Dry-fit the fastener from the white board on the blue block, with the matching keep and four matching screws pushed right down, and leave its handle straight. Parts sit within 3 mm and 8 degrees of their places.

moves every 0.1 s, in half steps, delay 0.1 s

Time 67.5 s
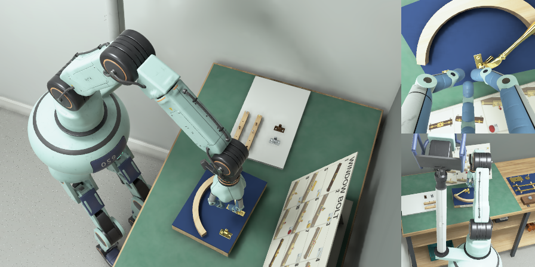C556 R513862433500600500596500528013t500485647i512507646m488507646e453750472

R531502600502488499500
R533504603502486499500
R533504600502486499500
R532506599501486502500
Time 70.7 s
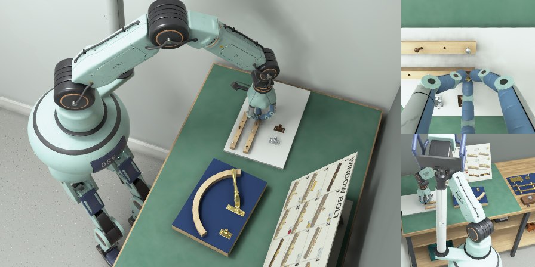C556 R541878519500600500578500562003t500490647i509505646m491505647e474760508

Rt500502499i497498499m503499499
Rt500502499i497498499m503499499
hold
hold
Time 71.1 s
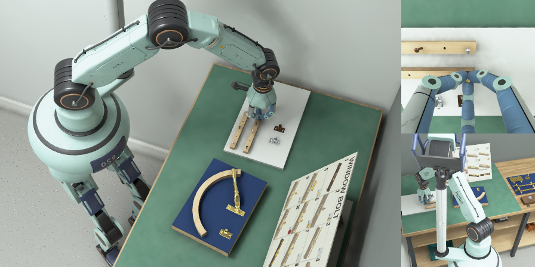C556 R541878519500600500578500562000t500491646i507504646m493504646e474760508

R500484500
R499466496
R492458474500504500500
R485460450500512500500m502498498
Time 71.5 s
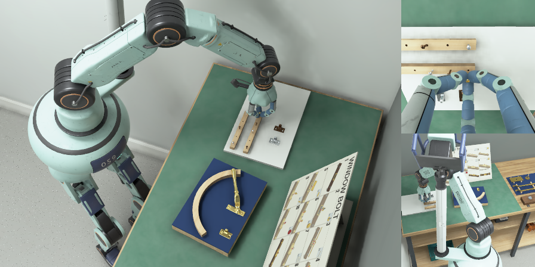C556 R541872516500600500579500561000t500491646i507504646m493504646e471757506

R480468427500518500500
R476480410501520502500
R476486403501522502500
R475486401498522501500
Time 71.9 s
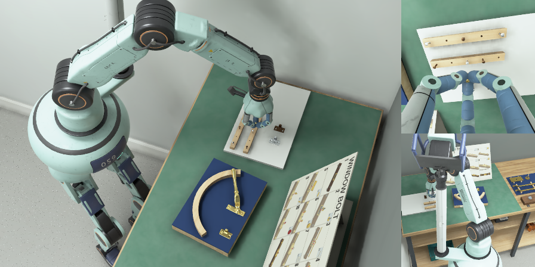C556 R536867498500600501588500548000t500491646i507504646m493503645e465752498

R473486402498522501500
R473488402500522500500
R475488401500522500500
R473490402498522501500
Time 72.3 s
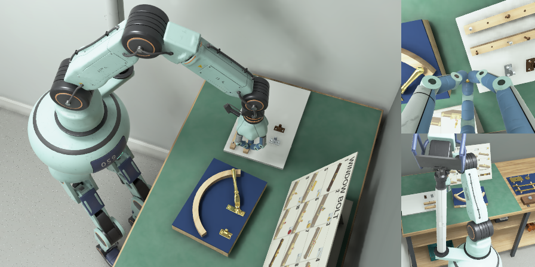C556 R530864476500600501594500533000t500491646i507504646m493503645e461750489

R473492402498522501500
R475494401498522501500
R475496401498522501500
R474498400500522500500
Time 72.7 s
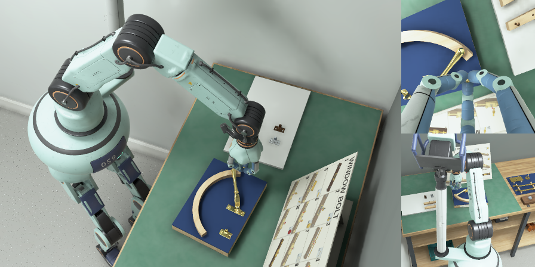C556 R524862454500600501599500516000t500491646i507504646m493503645e457750480

R473498402500522500500
R473498402497522499500
R474498404497522499500m502499499
R476498403498522501500
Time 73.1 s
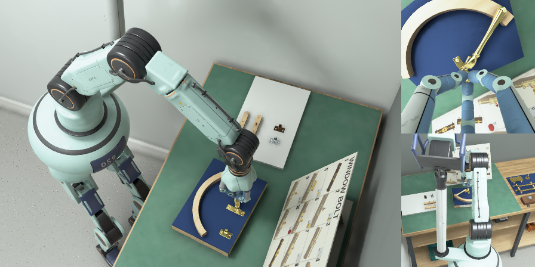C556 R518862432500600500600500500000t500491646i507504646m493503645e455752471

R477500405498522501500
R478504414500520500500
R483520439500514500500
R491536468
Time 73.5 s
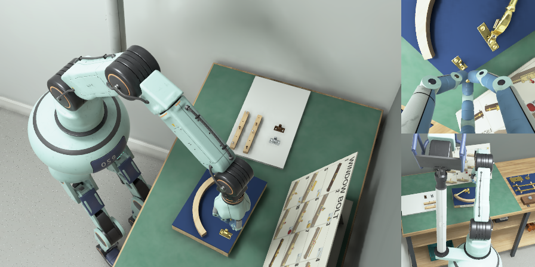C556 R513864414500600501599500485000t500491646i507504646m493503645e455758462

R498542487497502499500
R499538496
R500522500
hold
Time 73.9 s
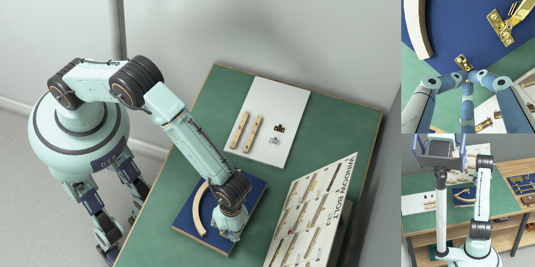C556 R513871412500600500599500485000t500491646i507504646m493503645e457761460

hold
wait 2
R500504500
R500510500
R500512500
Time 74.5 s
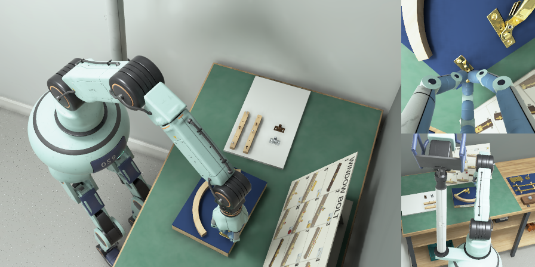C556 R513872412500600500599500485000t500491646i507504646m493503645e457761460

R500510500
R500510500i497499498m502500500
R500512500i498499498m501500500
Rt500501500i499500500m501500500
